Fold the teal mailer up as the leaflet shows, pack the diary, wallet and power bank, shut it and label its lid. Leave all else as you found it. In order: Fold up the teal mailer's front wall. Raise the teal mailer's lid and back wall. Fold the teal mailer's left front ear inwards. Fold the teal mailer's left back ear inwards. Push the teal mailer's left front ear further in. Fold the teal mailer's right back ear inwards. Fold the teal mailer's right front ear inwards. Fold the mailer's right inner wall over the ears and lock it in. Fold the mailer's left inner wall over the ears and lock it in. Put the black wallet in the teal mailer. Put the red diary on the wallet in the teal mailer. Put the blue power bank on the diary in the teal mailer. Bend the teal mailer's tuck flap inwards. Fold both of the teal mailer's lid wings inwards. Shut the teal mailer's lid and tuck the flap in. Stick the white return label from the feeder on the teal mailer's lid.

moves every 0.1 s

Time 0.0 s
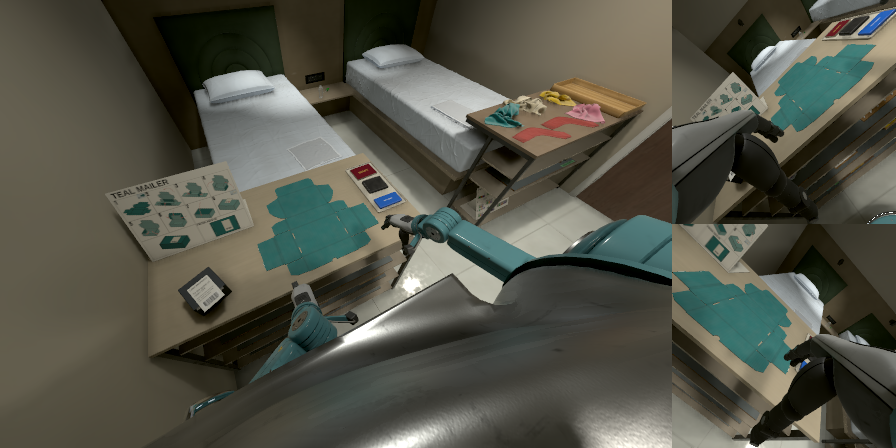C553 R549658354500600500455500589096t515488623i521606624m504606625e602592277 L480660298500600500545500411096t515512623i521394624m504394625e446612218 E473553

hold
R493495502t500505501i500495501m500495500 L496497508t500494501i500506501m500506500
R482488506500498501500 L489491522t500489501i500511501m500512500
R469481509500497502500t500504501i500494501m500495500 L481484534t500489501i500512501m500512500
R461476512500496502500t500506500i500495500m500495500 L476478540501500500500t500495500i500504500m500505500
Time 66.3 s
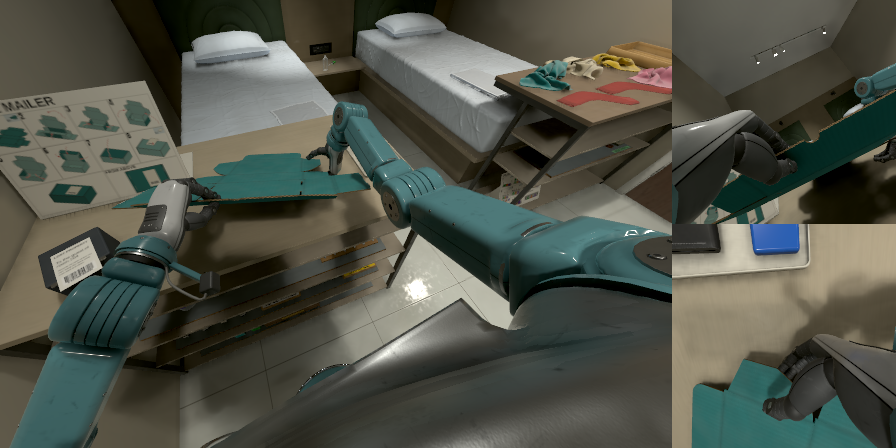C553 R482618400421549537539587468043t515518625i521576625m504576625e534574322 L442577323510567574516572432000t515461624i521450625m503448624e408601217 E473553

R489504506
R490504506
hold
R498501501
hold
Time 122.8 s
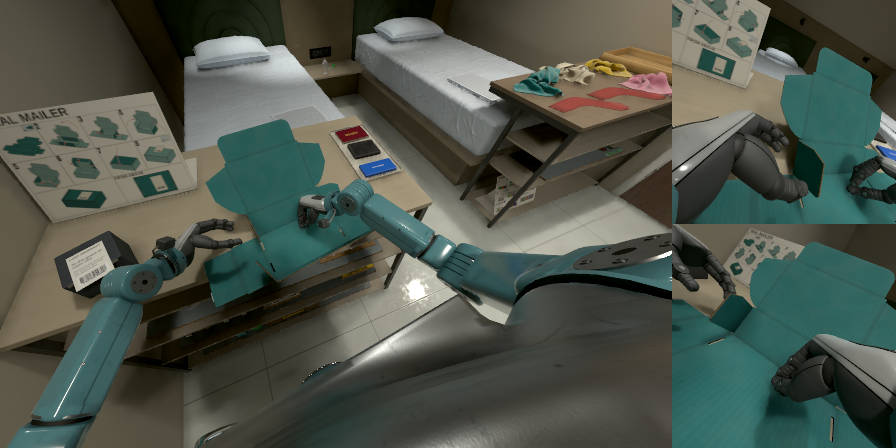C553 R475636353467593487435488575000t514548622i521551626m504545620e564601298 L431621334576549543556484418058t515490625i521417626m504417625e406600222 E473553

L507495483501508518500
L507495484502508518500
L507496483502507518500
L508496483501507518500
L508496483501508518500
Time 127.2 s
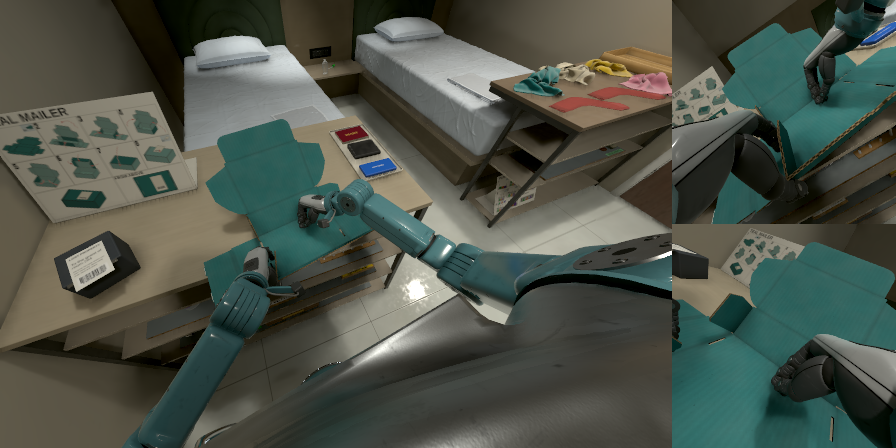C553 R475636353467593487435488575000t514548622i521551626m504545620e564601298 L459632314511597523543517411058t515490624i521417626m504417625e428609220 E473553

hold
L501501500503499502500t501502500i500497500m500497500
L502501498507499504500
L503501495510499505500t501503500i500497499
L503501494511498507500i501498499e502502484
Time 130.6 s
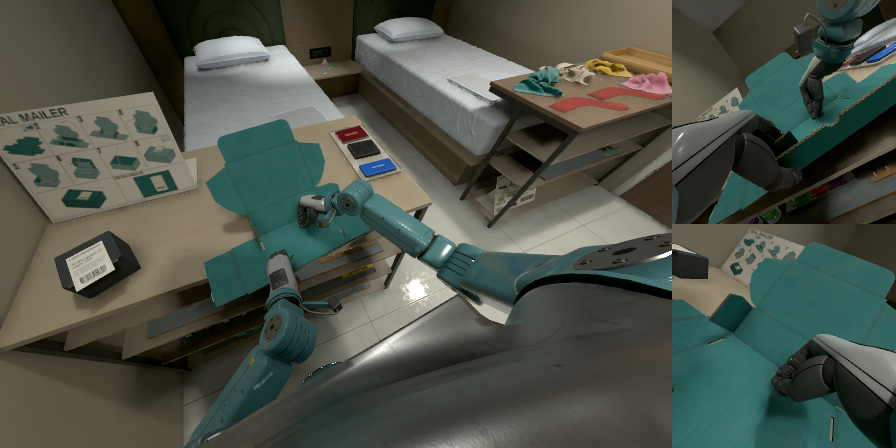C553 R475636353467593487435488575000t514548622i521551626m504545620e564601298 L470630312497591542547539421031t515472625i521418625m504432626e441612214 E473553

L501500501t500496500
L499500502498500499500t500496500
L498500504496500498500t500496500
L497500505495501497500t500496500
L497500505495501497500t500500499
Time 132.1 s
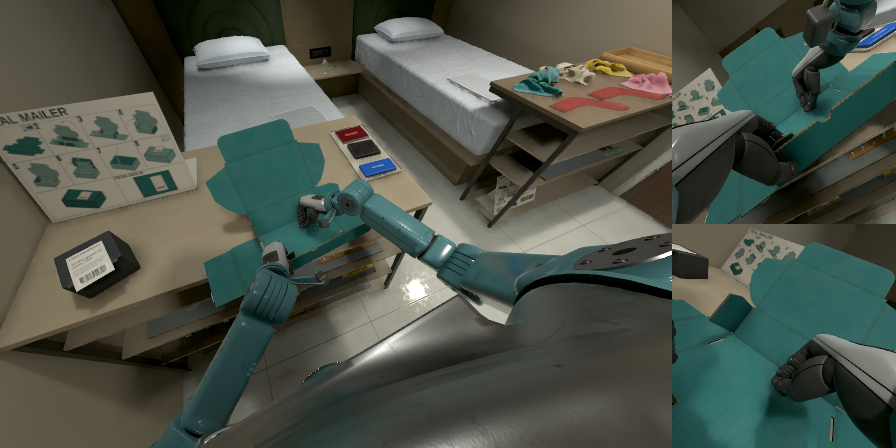C553 R475636353467593487435488575000t514548622i521551626m504545620e564601298 L469630316509598520546514412017t516463624i521425625m504436625e440610224 E473553

L497500505495501498500t500492498i500503500
L497500505495501498500t501491498i500503500m500504499
L497500504495501497500t501490497i500504500
L498499504495501497500t501490496i500504499m500504498
hold
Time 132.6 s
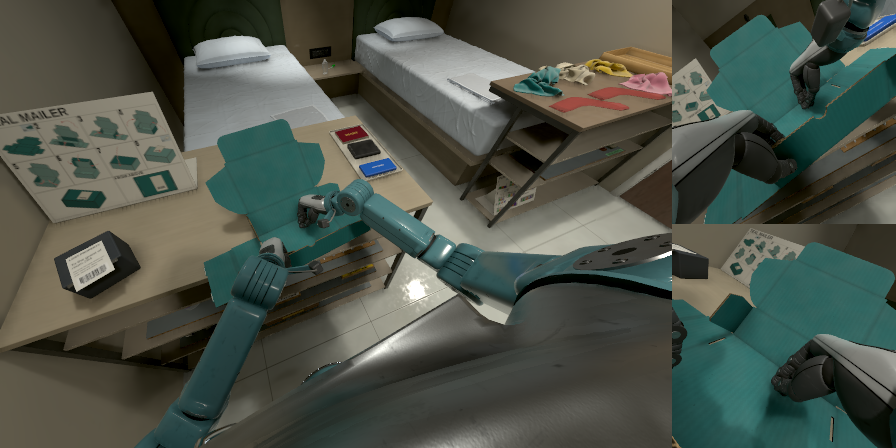C553 R475636353467593487435488575000t514548622i521551626m504545620e564601298 L468630317514598511545503411009t516459623i521430625m504438625e440609228 E473553

Lt501490496i500504499m500506498
Lt501491497
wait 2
Lt501491497m501505499
hold
Lt501490497i500501500m500506498
L499500502
Lt501489496i500502500
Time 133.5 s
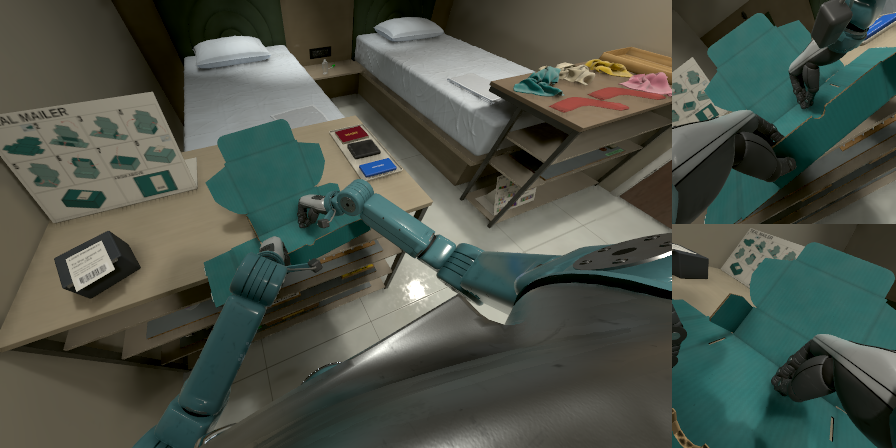C553 R475636353467593487435488575000t514548622i521551626m504545620e564601298 L468629317515598510545502411004t516457623i521434624m504440625e441609229 E473553

Lm501507498
hold
Lt501489496
Li500502499m500507497
Lt501488496
Lm500508497
L499501502
L496501503499501500500
L494501503499503500500
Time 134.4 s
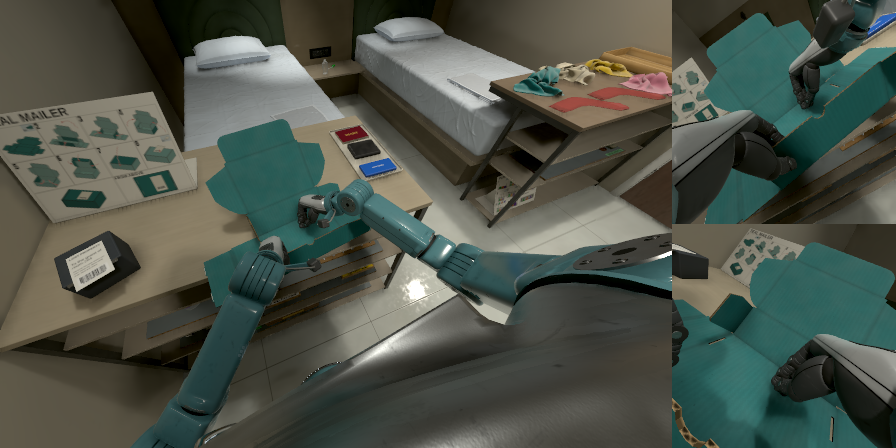C553 R475636353467593487435488575000t514548622i521551626m504545620e564601298 L468629317515598509544502410004t516457624i521435623m504441626e440609229 E473553

L492501503500505500500e487498501
L491501503500505500500e483497502
R501516495 L491501503500504500500m500507497e482496503
R501516495 L491501503500504501500t499488495e482496503
L491501503500504501500m500506497
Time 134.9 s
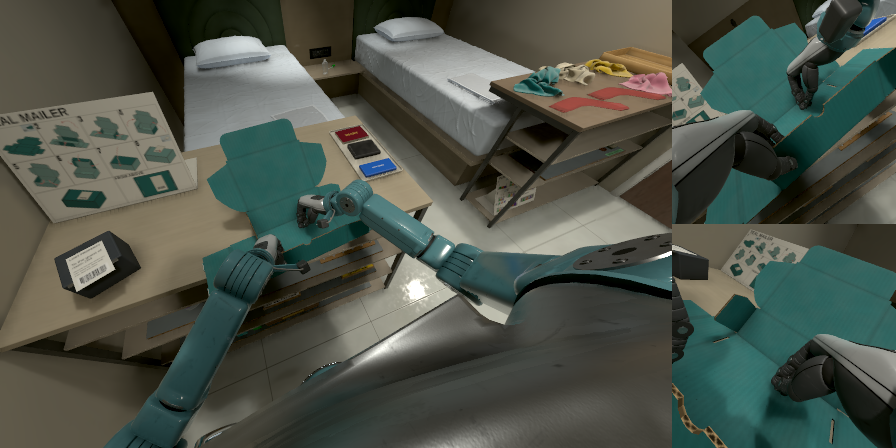C553 R475636353467593487435487575000t514548622i521551626m504545620e564601298 L465629318515598508536502407004t517457624i521435623m504442625e433607230 E473553

L491501503500505500500
L491501504500505500500
R503517495 L491501504500504500500t498488495
L492501503
hold
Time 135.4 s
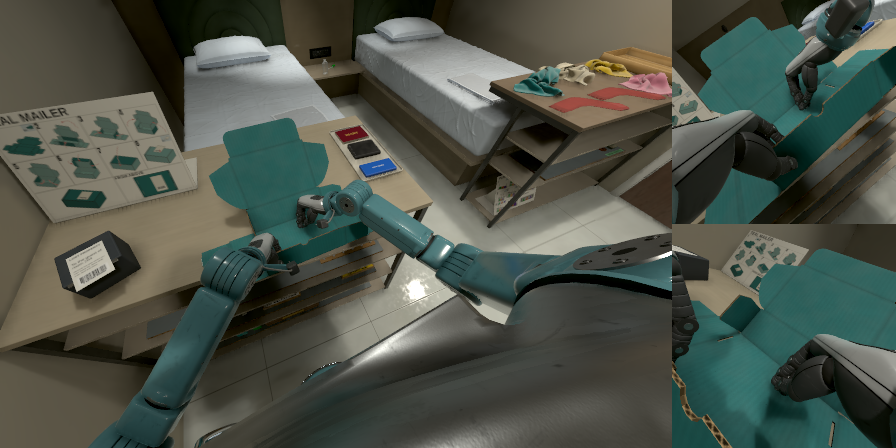C553 R474636353466593487435487575000t514548622i522551626m504546620e564601298 L462629318517598507529502404003t517457624i521435623m504442625e429606231 E473553

Lt497488495
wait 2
L500501501500500500500
Lt496488495
Li500502500
Rt504523487
Rt504522487i498480490 L500501501
Rm500496500
Rt503521486i499481490
Ri500481491m499497501
Rt503519487i501482492 Lt498492497m501504498
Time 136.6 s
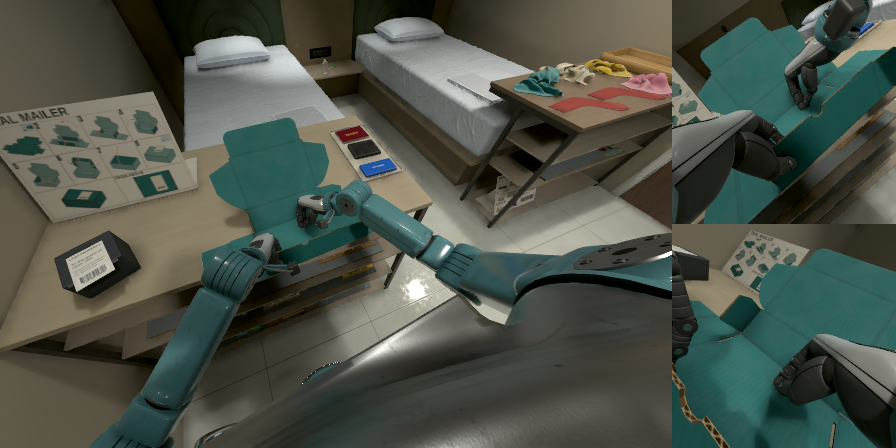C553 R474636353466593487435487575000t513548621i517553626m503545620e564602298 L463629318517598507529502404003t516457624i521435624m504442625e429606230 E473553

Rt502505494i504493497m499507504 Lt499498499i500501500m500501499
Rt500478502i506511502m497523507 Lt500501500i500499500m500499500
Rt499466502i506530503m497530507 Lt500501500i500498500m500499500
Rt498466503i503529503m497532508 Lt499501500i500497500m500498500
Rt498470502i502523500m499530507 Lt499502500i500497500m500497500
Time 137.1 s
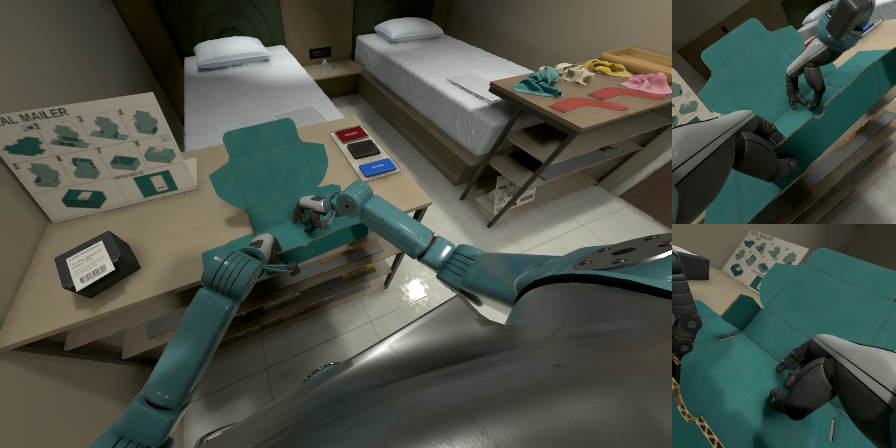C553 R475636353466593487435488575021t516531620i523577629m503558620e564602298 L463629319517598507529502404008t517460624i521433624m504440625e429606231 E473553

Rt498471503i500509498m500528506 Lt499508500i500493501m500493500
Rt498479503i499519497m501524505 Lt498520499i500486501m500488500
Rt498486504i499510499m500513504 Lt498524499i500481501m500488500
Rt497489503i499499499m500505502 Li500487500
Rm500502502 Lt500505500i500495500
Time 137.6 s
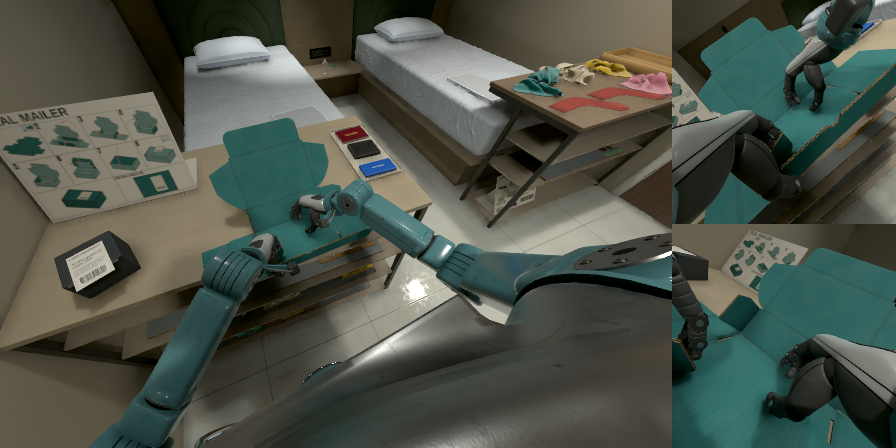C553 R475636353466593486435488575044t517525621i522591626m504578624e564601298 L463629318517598507529502404051t515485624i521413625m504425625e429606230 E473553

Rt497488503i499494499 Lt500498501i500501500
Ri499493499
Ri499492500
Rt498495502i500499500m500500501
Rt498501502i500497500m500497500
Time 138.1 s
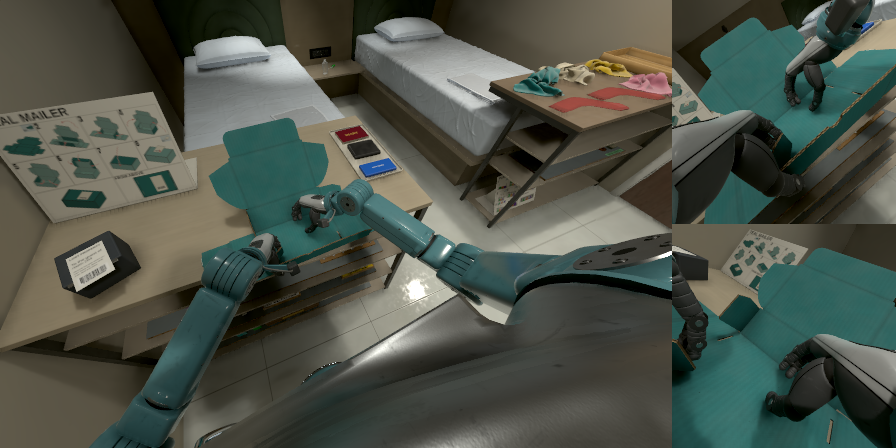C553 R475636353466593486435488575040t518526622i521583626m504578625e564601298 L463629318517598507529502404048t515482625i521414625m504425625e429606230 E473553

Rt498499502i500499500m500498500
Rt498496502i500501500m500499500
Rt497493502 Li501501500
Rt497491502
Ri500502500m499499501
Rt497490503
Ri500502500m500500501 Li499500500
Rt497490502
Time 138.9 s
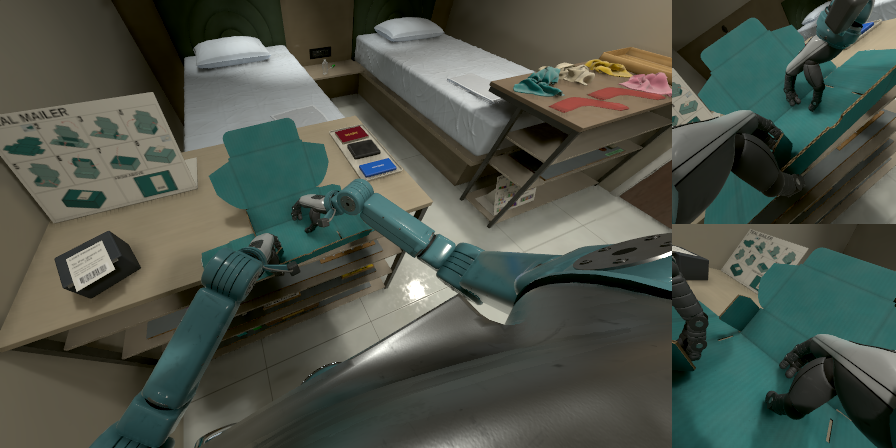C553 R475636353467593486435488575040t518527622i521585626m504578625e564601298 L463629318517598507529502404047t515482625i521414625m504425625e429606231 E473553

Rt497489502
hold
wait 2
R501516495t497489502
R502506495
R504494494499499499500 L499499502
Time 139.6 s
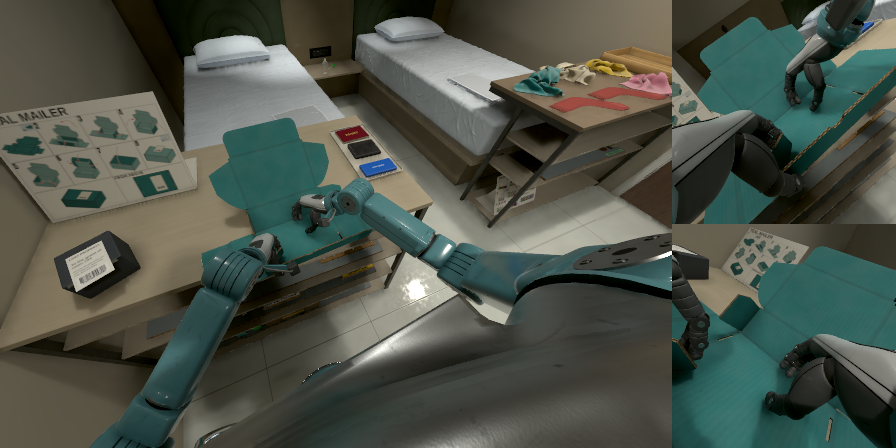C553 R476635352468593485435490575044t517524623i521586626m505579625e565601298 L463630318517598507529502404047t515482625i521414625m504425625e429606230 E473553

R511479496499497499500i500501500 L497494503e495496505
R519465500499496500500t498493501i500494500m499500500 L495488504i500503500e489493509
R526461503498497501500t499497500 L494486504500500499500i500509500e486492509
R529464505498500504500t500499500 L494484503501500496500t500495499i500504500m500502499e485493507
R529472508498505508500 L493478502502501491500t501483497i500508500m500506499e478490504
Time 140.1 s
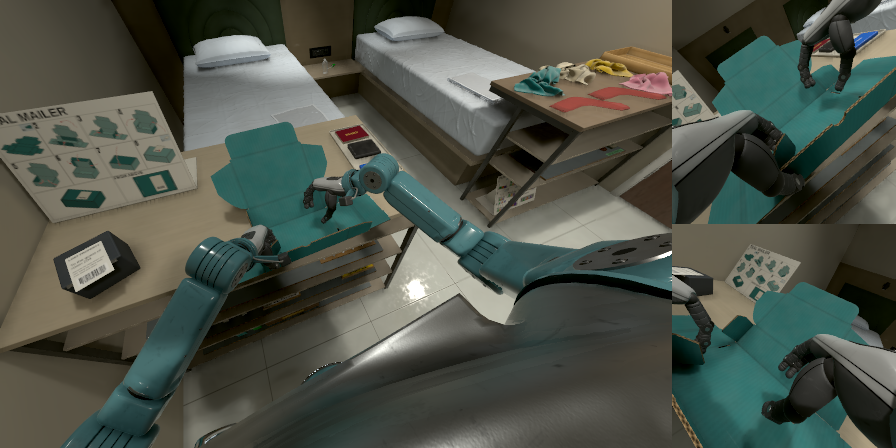C553 R487618352465592482434489574050t515514624i521580626m504579625e574596301 L460622320521598508529502404041t515479624i521420625m504426625e424603233 E473553

R528482509497510512500 L491473504502503489500t502475494i500512499m501509498e476489504
R526488509497513514500 L491471514503506492500t501483496i500510499m501506499e482487511
R525491509498514514500 L493473524504508497500t500494499m500505500
R524492509499514513500 L496477532504509504500t499507503i500499500e491479529
R523492508498514513500 L498482534504510508500t499510503i501497500m500501501e489473533
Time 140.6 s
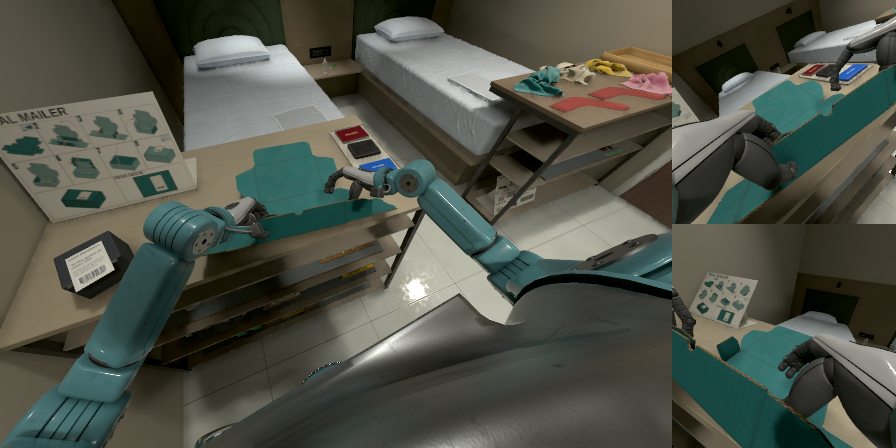C553 R500611357441580490457478588050t515514624i521580626m504579625e586597291 L457608331527596510516506402019t516466622i521428625m504435624e415595242 E473553

R523492508498514514500 L498486530503508509500t500505502m500501501e492476528
R523492508498513514500 L498490522502506507500e498484519
R523492508498513513500 L500495511e501492509
R521492508498513512500 L501499504501501501500t499500500
R518494506499511510500 L500501500t499501500
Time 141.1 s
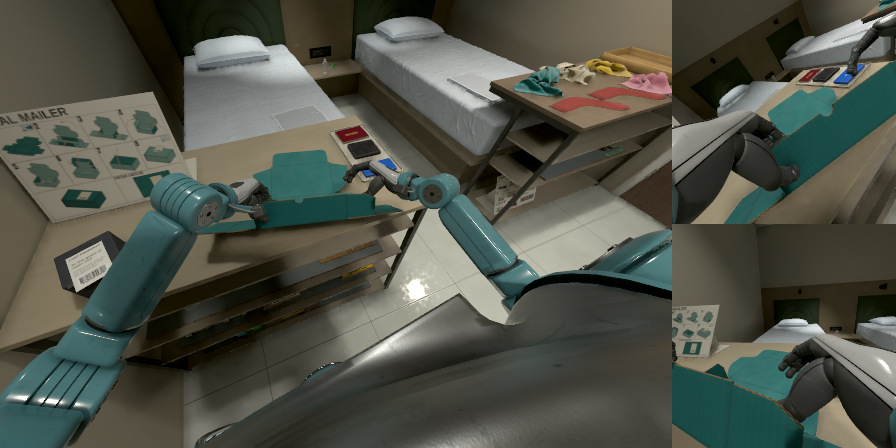C553 R511606362423563504485475596050t515514624i521580626m504579625e589600279 L456605339520597511508510401023t515469624i521426625m504436625e414588251 E473553

R513496505499508508500
R507498503
R502500501 Lt500501500
hold
hold
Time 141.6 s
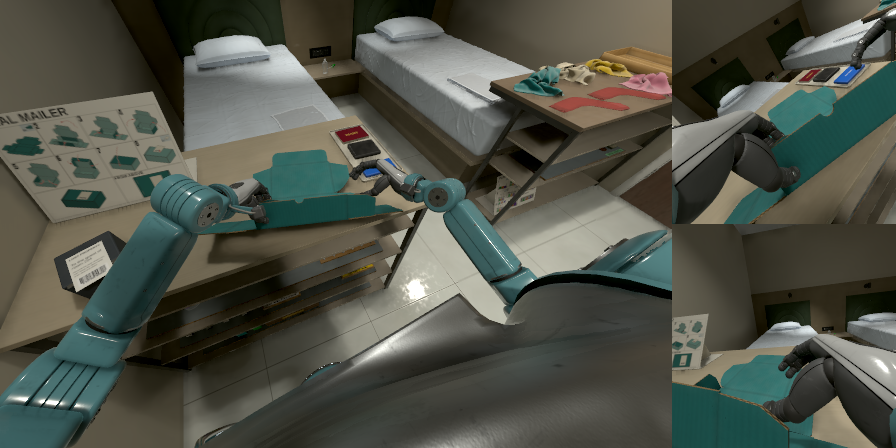C553 R513605363420559508491475596050t515514624i521580626m504579625e589601275 L456605339520597511508510401025t515471624i521426625m504436625e414588251 E473553

hold
hold
R499501500 Li500499500
L500500499
R499500500
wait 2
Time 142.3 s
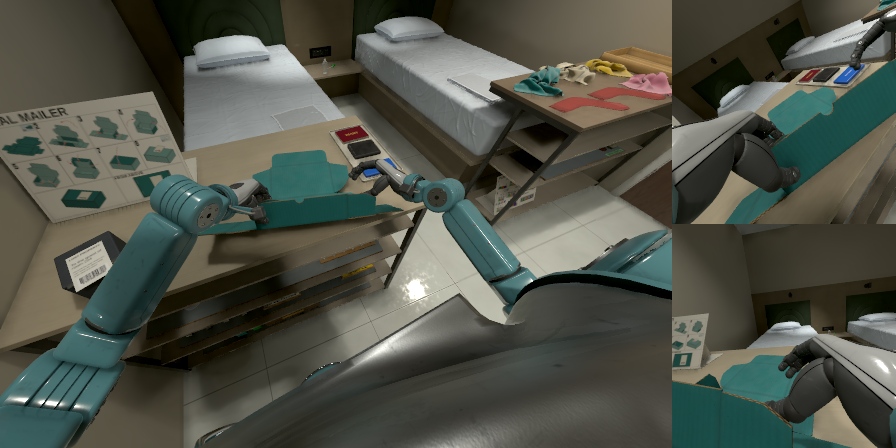C553 R513605363420559508491475596050t515514624i521580626m504579625e589602275 L456605338520597511508510401025t515471624i521424625m504436625e413588250 E473553

hold
L501499499t500497500i500503501m500501500
L502498498t501493499i499505500m500502499
L502497498t501490498i499508499m500503499
L502498498
Lt500493498i500505499m500503499
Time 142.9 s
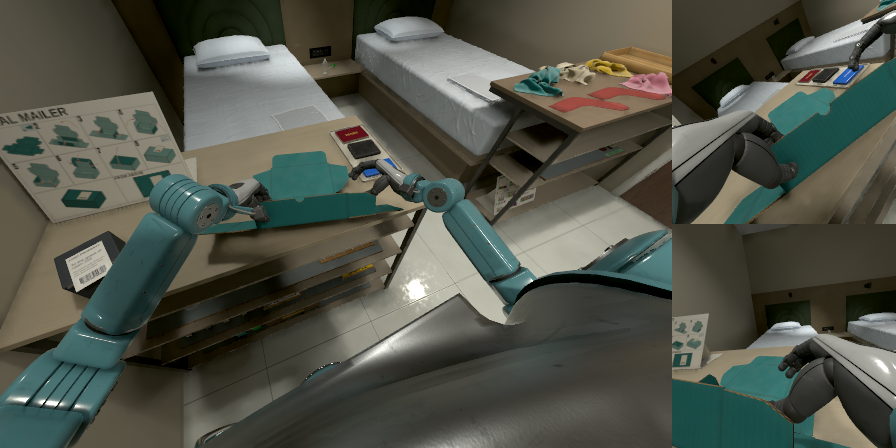C553 R513605363420559508491475596050t515514624i521580626m504579625e589602275 L457604338520597511508510401014t516463623i521431624m504438624e414588250 E473553

Li500504500
Lm500502500
Lt500495498i500504499m500503499
Lt501492497i500505498m500503499
Lt501492498i500505499m500503499
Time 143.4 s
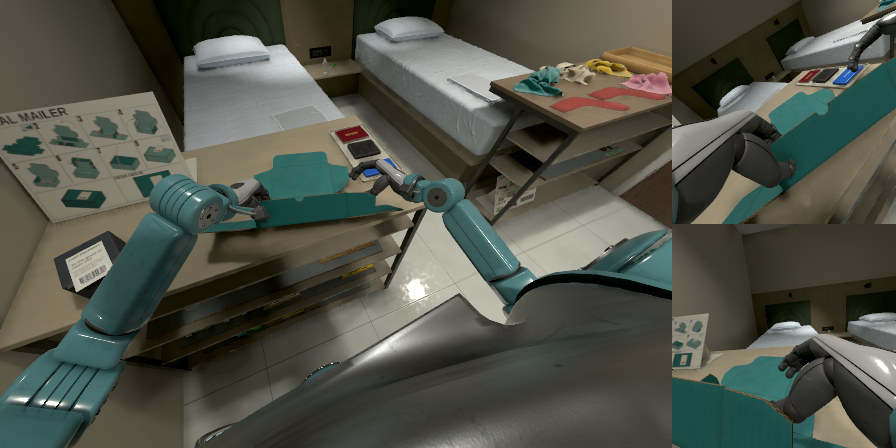C553 R513605363420559508491475596050t515514624i521580626m504579625e589602275 L457604337520597511508510401005t516459621i521436623m504441623e414588250 E473553

Lt501492498i500505499m500505499
hold
Lt500491497i500506499m500507498
Lt501490496i500507498
Lt501489496m501507497
Lt501487495i500507498m501507497
hold
Li500508498m500508497
Lt501486495
Li500509497m500509496
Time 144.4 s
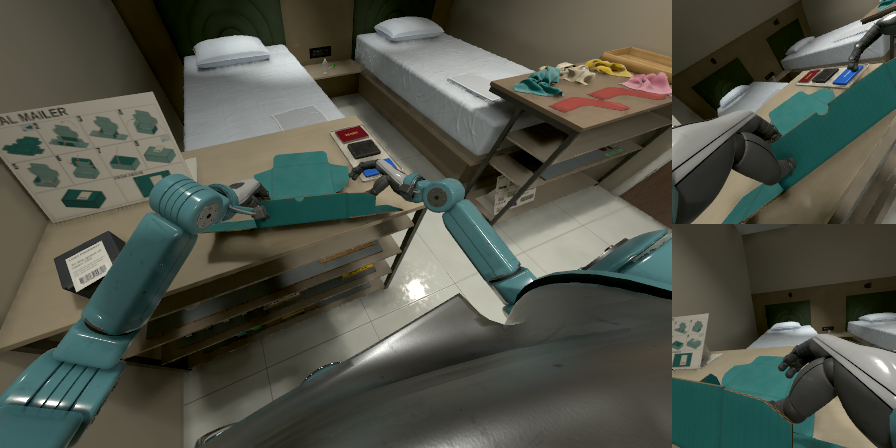C553 R513605363420559508491475596050t515514624i521580626m504579625e589602275 L457604337520597511508510401002t516458622i521438624m504443624e414588251 E473553

Lt501484494i499510497m501510496
Lt501483493
Rt500503500i500497500m500497500 L500501499t501482492i499511496m501511495
Rt500505500i500495500m500495500 L500504494500499500500
Ri500495500m500495500 L500508489500497500500
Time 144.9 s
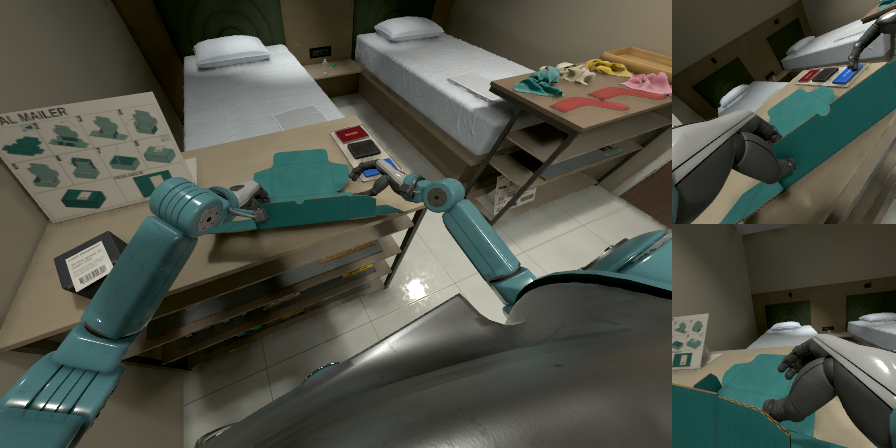C553 R513605363420559508491475596043t515518624i521576626m504575625e589602275 L457605336520597512509510401002t516458623i520439624m505443625e413589250 E473553

Rt500504500i500494500m500495500 L500511486500497500500
Rt500504500i500493500m500495500 L500511486499497501500
Rt500504500i500494500m500495500 L500512486499496501500i500509497
Rt500504500i500493500m500495500 L501512486499496500500
Rt500504500i500493500m500495500 L501513486499496500500
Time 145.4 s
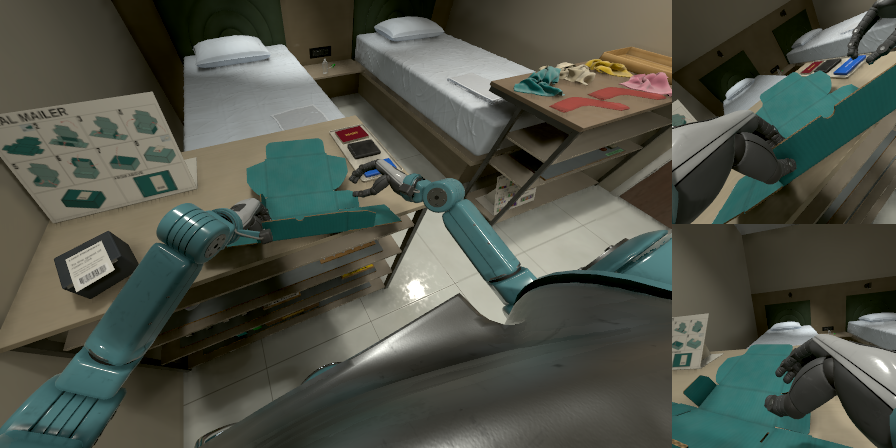C553 R513605363420559508491475596029t515523624i521566626m504567625e589602275 L457611328518598512516509402002t515458623i521440623m505443625e413594243 E473553

Rt500504500i500493500m500495500 L500514487499496501500
R496499498501497497500t500505500i500493500m500494500 L501514488499496501500i500507498m500512494
R491497496502494493500t500505500i500493500m500494500 L501514488499497500500
R486494494502491489500t500505500i500493500m500494500 L501513490500497500500
R484493492502490487500t500505500i500493499m500494500 L500513491500497500500
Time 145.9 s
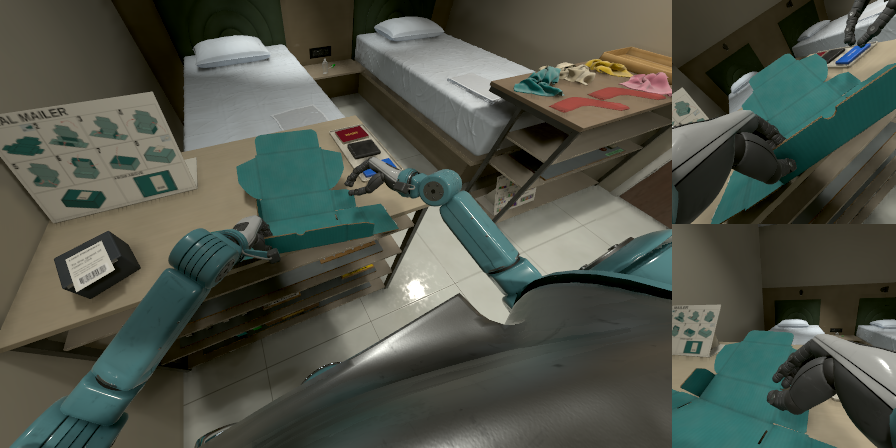C553 R509604361427568502478474594012t516530625i521555626m504558626e590600279 L458618323517598512522508403002t515459623i521440624m505443625e414598237 E473553

R484494491503489486500t499505500i500494499m500494500 L501512492499497500500
R484494491503489486500t499505500m500494500 L501512492499497501500
R483494492503488485500t500505500m500495500 L501511494499497501500
R483494492502488485500t500506500 L500509495
R483494492502489486500t500506500 L500508496499498500500
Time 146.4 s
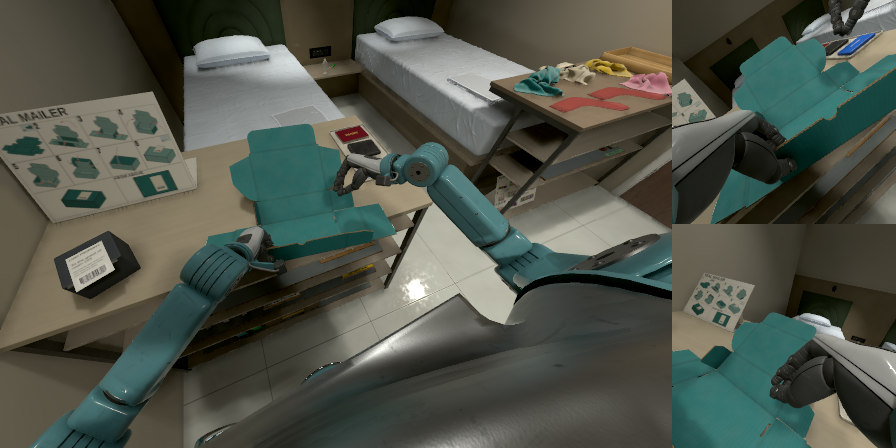C553 R501602356448585493453479586000t515538625i521551625m504551626e589594293 L458624319515598512526508404002t515459623i521441623m506443625e416600233 E473553

R483494491502489486500t500506500 L500508496500498500500
R483494491503489486500t500504498i499497499m500498499 L500508496500498500500
R483496492503489487500t501513495i499491497m501495498 L500508497499498500500t502480491i500505498m499513493
R481501493501491490500t502515494i499489496m501495497 L501508497499498500500
R479508494500494494500t501507498i499494498m500499499 L501507497500498500500
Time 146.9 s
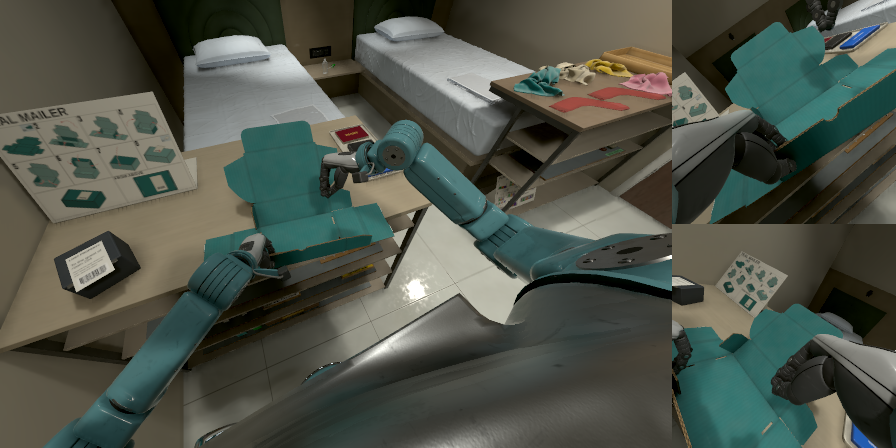C553 R492601352469595489435488575000t515542624i522550625m504548625e581590306 L458628317515598512529507405002t515459623i522441623m503444624e417602230 E473553

R479513497499496498500t501502499i499498499m500501500 L500505497e499501499
R480516499 Le498499501
R481518500498500501500t501502499i500498499
R482518499498500502500m500499500
R483517499498500502500
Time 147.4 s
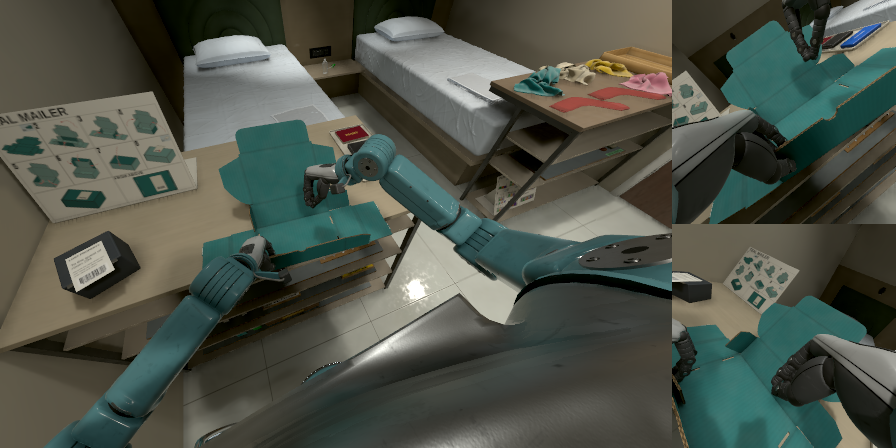C553 R482610351469594485433490574000t515541624i521551625m504549625e572593306 L458629317515598512530507405001t515459623i522441623m503444624e416602230 E473553

R484515500499500502500
R490509500
Li499504499
R500501500
hold
hold
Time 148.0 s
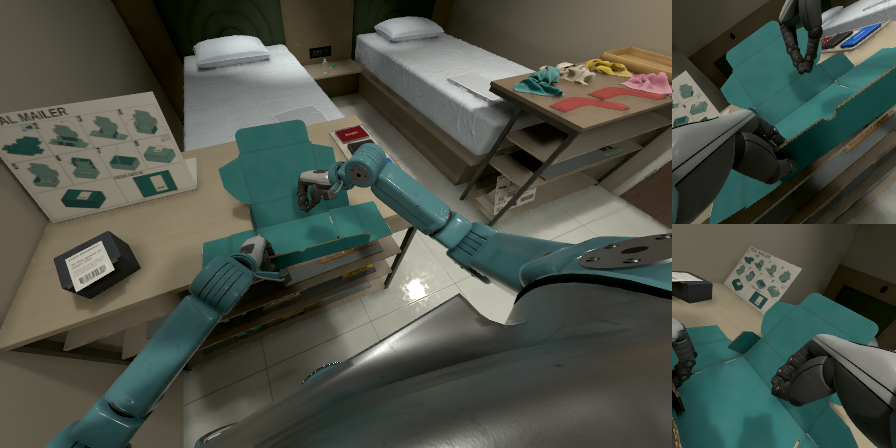C553 R479613351468593484434490574000t515541624i521551625m504549625e569595305 L458629317515598512530507405002t514459623i521441623m503444624e416602230 E473553

R497508500 L501500499500496500500
R495516500500499500500 L502500497500494500500
R493520500 L503500497500493500500
R493520500500499500500 L502500497500494500500
R493520500500499500500 L502500498500496500500
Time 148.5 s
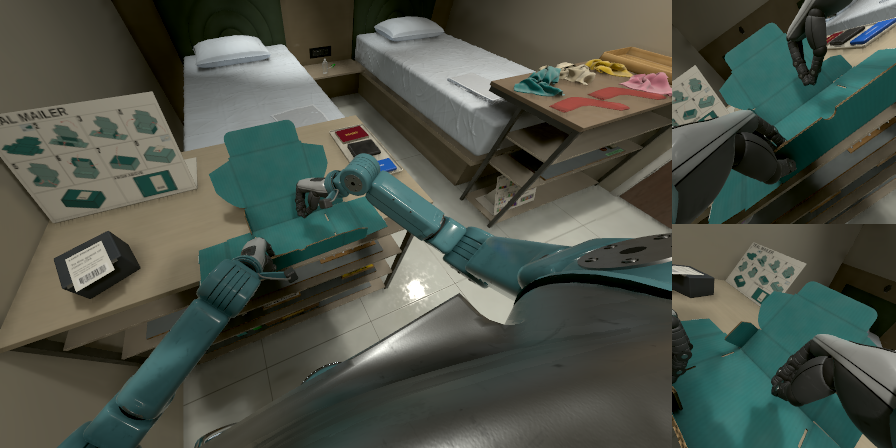C553 R476621351468593484433490573000t515541624i521551625m504549625e567597304 L459629316514598514538508408002t514459623i521440623m503444624e419603229 E473553

R494518500500499500500
R496511500
hold
R500500500
Li500504499m502513492
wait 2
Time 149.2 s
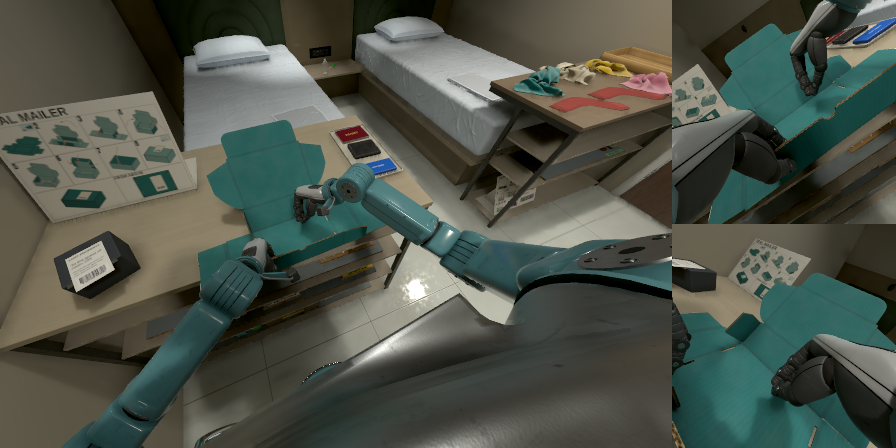C553 R475626351468593484432490573000t515541624i521551625m504549625e566598303 L459629315514598514539508408002t515459623i521440624m504444624e420604229 E473553

R499510501500499500500
R498520502500498500500
R498522501
R499517501
R500513500
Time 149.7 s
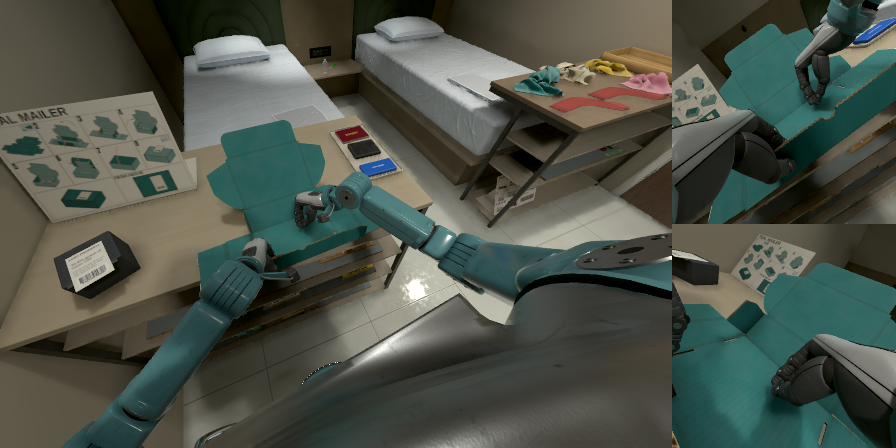C553 R474633352469593483431490571000t515541624i521551625m504549625e565599302 L459629315514598514539508408002t515459623i521440624m504444624e420604229 E473553

R500510500
R500506500
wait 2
R501505499
R501507499
R501509499
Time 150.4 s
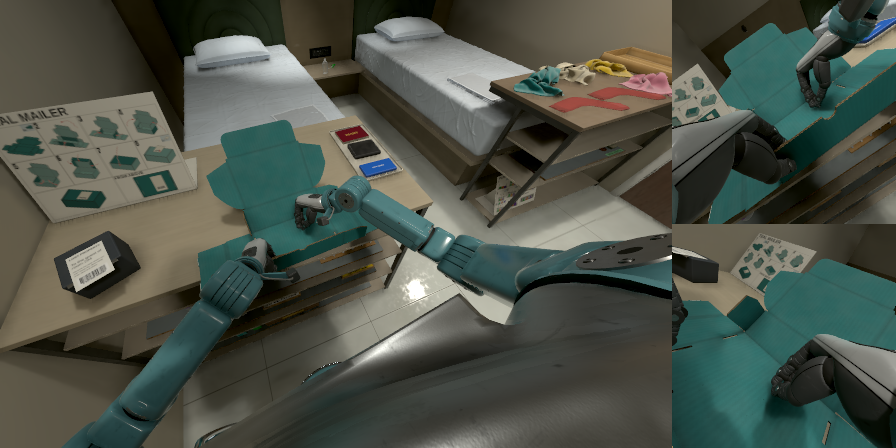C553 R473635352468593484431489571000t515540624i521551625m504547624e565599301 L459629316514598514539508408002t515459623i521440624m504444624e420604229 E473553

R502510499
R502511499
hold
R502511498
Rt502514495i499490496m500500501
R503511498t503525489i498483492m500496498
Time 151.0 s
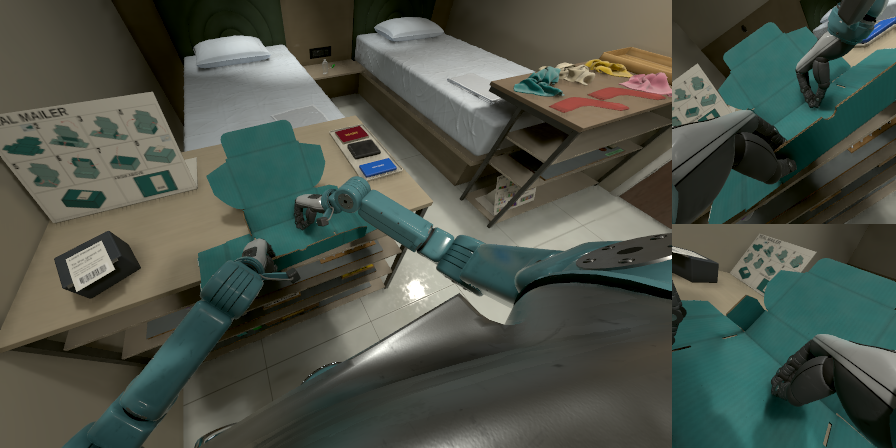C553 R473636352468593484431488571000t515541624i521550625m505546622e564599301 L459629316514598514539508408002t515459623i521440624m504444624e420604229 E473553

Rt504530485i497481490m500494497
Rt504528486m500495498
hold
L500500500
hold
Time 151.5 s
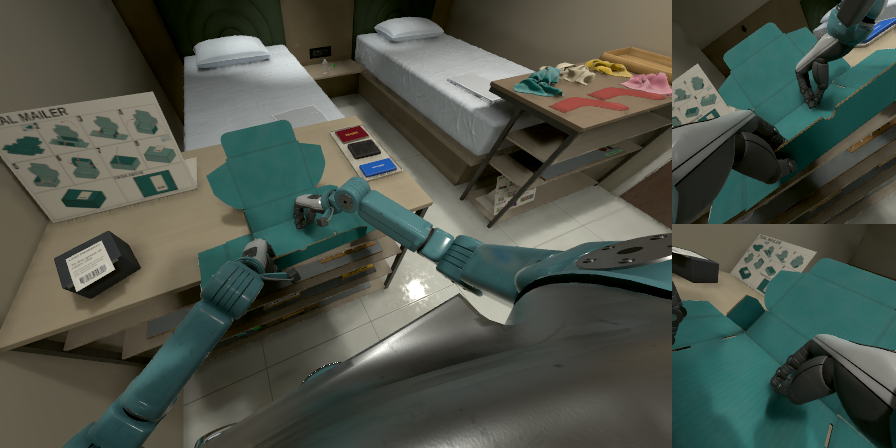C553 R473636352468593484431488571000t514546622i522549625m503545621e564599301 L460629316514598514539508408002t515459623i521440624m504444624e420604229 E473553

Li500503499m501514492
hold
Lt501481492i500503500m501513493
R504511498t504520490i497485492m501497500 Lt500491497i500501500m500506497
R504512498t503512494i498490495m501500501 Lt500501500i500500499m499500500
Rt501505497i499495498m500502503 L500500501i500499500m499499500
Rt501500500i499498500m500504504 Lt500501500i500498500m500498500
R503513498t502512495i498491496m500500502 Lt500501499i500497500m500498499
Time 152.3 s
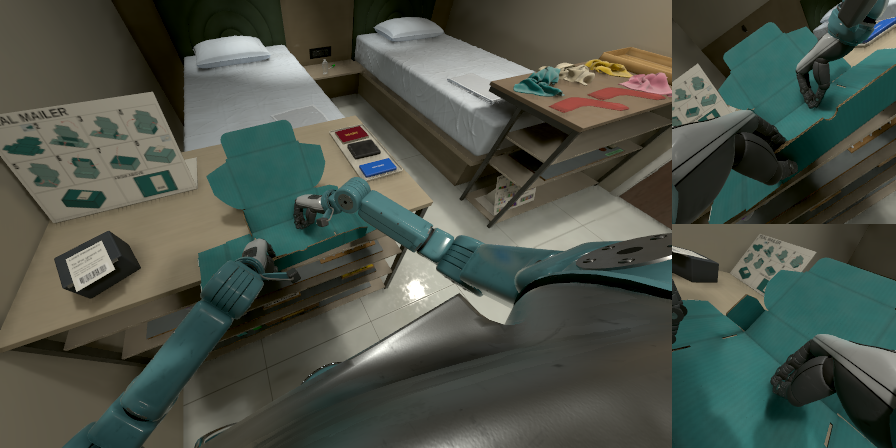C553 R473636352468593484431488571000t515543623i522551626m504545621e564599301 L460629316514598514539508408006t515462624i521439624m504442624e420604229 E473553

Rt503523489i497482491m500497500 Lt500503499i500496500m500496500
Rt504527487i497480490m500496500 Lt500514500i500487501m500490501
Rm501496499 Lt500522500i500479501m500484501
Rm501496500 Lt500523500i500476500m500484501
Lt500512500i500488500m500488500
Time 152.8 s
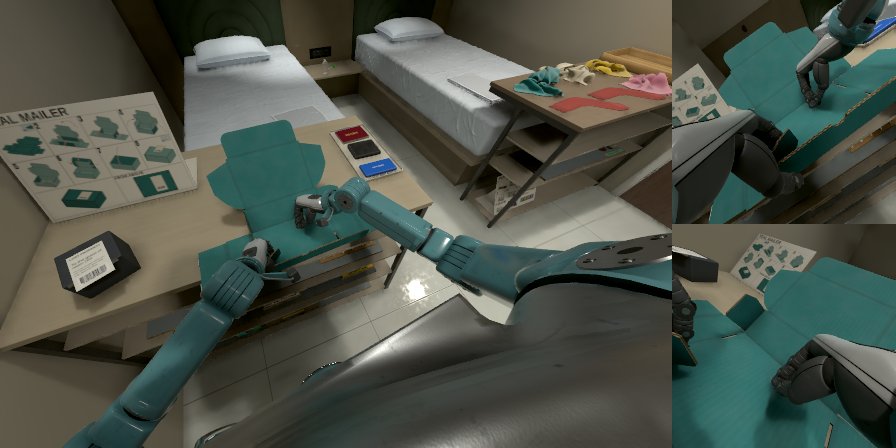C553 R473636353468593484431488571000t514546622i521551626m504545620e564599301 L459629316514598514539508408047t515483624i521416625m504426625e420604229 E473553

Lt500504501i500497501m500494501
Li500502501
R504513497 Lm500499500
hold
hold
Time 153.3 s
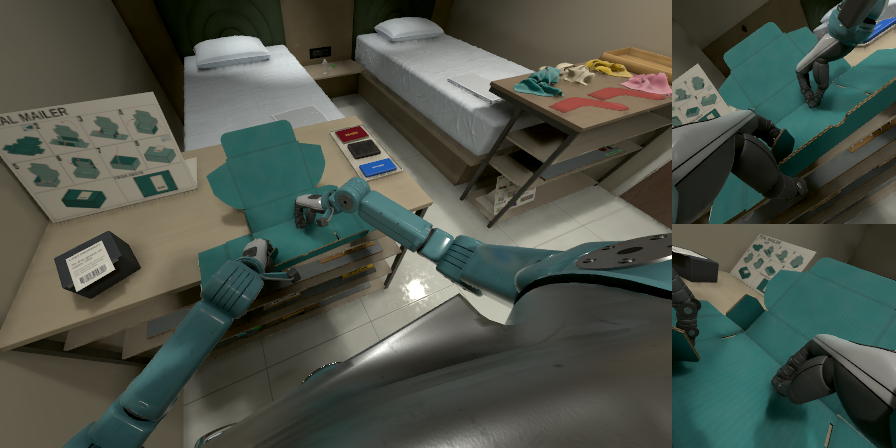C553 R473636353468593485431488571000t514546622i521551626m504545620e564599301 L460629316514598514539508408055t515487625i521413626m504420625e420604229 E473553

Rt504522488i498480490m500497500
Rt503515492i499486493m500499501
Rt501507496i500491496m500502503
Rt500499499i499498499m499504504 L499498501
Rt499496500i499501501m499506505 L497496501
L495494501
